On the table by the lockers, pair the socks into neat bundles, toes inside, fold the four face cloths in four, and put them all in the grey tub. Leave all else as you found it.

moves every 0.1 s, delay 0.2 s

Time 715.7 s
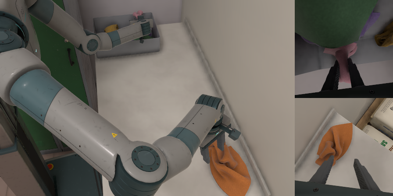C547 R555720386521598503422518440060e490628320 L484735636486537592401500485023e426694522

hold
hold
hold
L498493501502500501500
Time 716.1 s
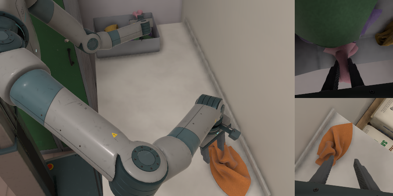C547 R555720386521598503422518440060e490628320 L483735638486536592401500485023e426694524

L498487501504500501500
L498483501506500501500
L498482502506500502500
L498483505507500502500
L499485507507500502500
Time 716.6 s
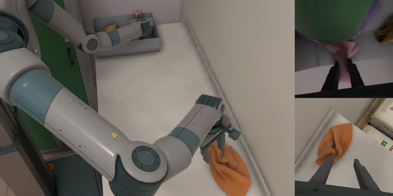C547 R555720386521598503422518440060e490628320 L483732638486533593401500485023e426694524

L498494508
L498504507501501501500
L498507505
hold
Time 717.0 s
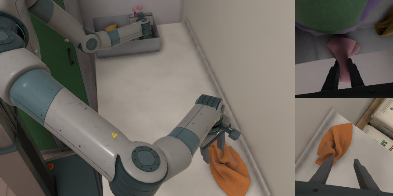C547 R555720386521598503422518440060e490628320 L483727639485526596401500484023e426694525

hold
hold
hold
hold
